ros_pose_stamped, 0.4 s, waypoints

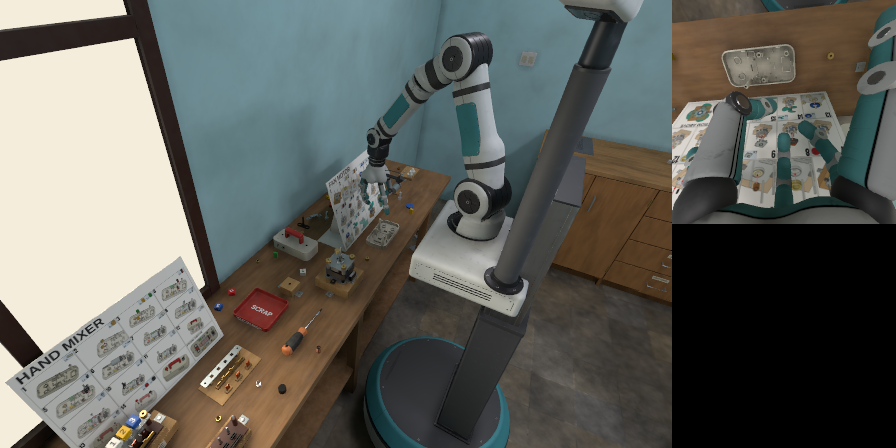R 447 -153 208, 0 0 -100, 85 53 0, 38, tips 0 -27 147, 113 -36 129, 16 22 147, -16 22 147, -112 -37 129. Base. Camera -22 924 958, 41 -69 -60, -86 -52 2
pose: {position: {x: 0.4472, y: -0.1525, z: 0.2077}, orientation: {x: -0.485, y: -0.875, z: 0.000, w: 0.000}}
gripper: {position: 0.0383}
thumb: {thumb_x: 0.0000, thumb_y: -0.0269, thumb_z: 0.1468}
index: {index_x: 0.1130, index_y: -0.0363, index_z: 0.1288}
middle: {middle_x: 0.0162, middle_y: 0.0218, middle_z: 0.1471}
ring: {ring_x: -0.0162, ring_y: 0.0222, ring_z: 0.1469}
little: {little_x: -0.1124, little_y: -0.0366, little_z: 0.1293}
base: {forward: 0.0000, left: 0.0000, turn_left: 0.000}

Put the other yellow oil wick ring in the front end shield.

pose: {position: {x: 0.4471, y: -0.1528, z: 0.2077}, orientation: {x: -0.485, y: -0.875, z: -0.001, w: 0.001}}
gripper: {position: 0.0384}
thumb: {thumb_x: 0.0000, thumb_y: -0.0270, thumb_z: 0.1468}
index: {index_x: 0.1138, index_y: -0.0365, index_z: 0.1287}
middle: {middle_x: 0.0162, middle_y: 0.0219, middle_z: 0.1470}
ring: {ring_x: -0.0163, ring_y: 0.0222, ring_z: 0.1468}
little: {little_x: -0.1123, little_y: -0.0360, little_z: 0.1295}
base: {forward: 0.0032, left: -0.1251, turn_left: 0.003}
